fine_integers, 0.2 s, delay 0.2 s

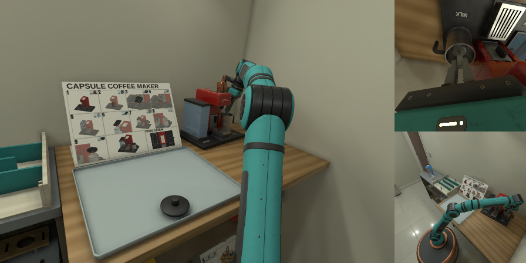R 683 -640 1000, 26 9 -96, -32 95 0, 12. Camera 28 239 1250, 66 -67 -34, -68 -73 9
68267,-63970,100021,-4721,28269,653,1248

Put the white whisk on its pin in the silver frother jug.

68341,-63872,97259,-4717,28258,622,0
